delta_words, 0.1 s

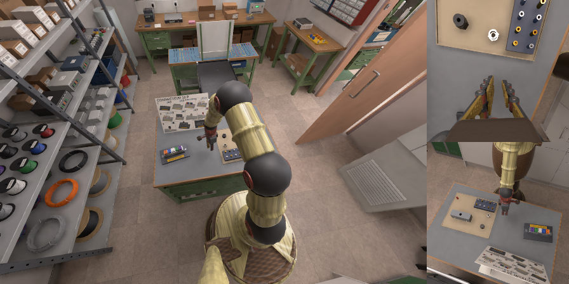R -16 926 536, 0 100 0, 42 0 -91, 20. Base. Camera 1028, 0 85 53, 100 0 0

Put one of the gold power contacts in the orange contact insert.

R right 61 down 4 near 5 ccw 1 tipright 1 B500500500
